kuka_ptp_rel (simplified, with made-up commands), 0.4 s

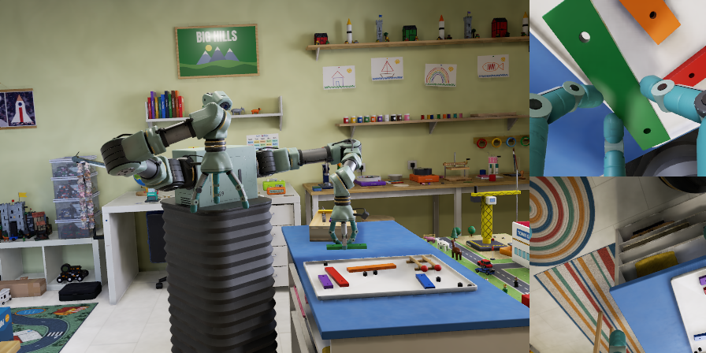R joints 111 51 -84 106 -122 136 97, 443 -275 331, 0 0 -100, 0 100 0, 142, tips 0 -82 147, 71 41 147, -71 41 147. L joints 103 63 -120 126 -121 85 -8, 382 311 89, 1 0 -100, 70 -71 0, 30, tips 0 29 146, 15 -13 144, -16 -13 144. Torso joints 362. Base. Camera 1598 -1043 557, -77 63 -11, 63 77 -5

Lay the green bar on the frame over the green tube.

R: PTP_REL {A1 -0.03, A2 -0.04, A3 -0.04, A4 -0.11, A5 -0.02, A6 -0.03, A7 -0.06}
L: PTP_REL {A1 7.34, A2 19.28, A3 -2.35, A4 5.15, A5 -4.16, A6 10.19, A7 -18.76}
L: GRIP(15.1)
L: SET_middle({middle_x -1.2, middle_y -0.2, middle_z 0.4})
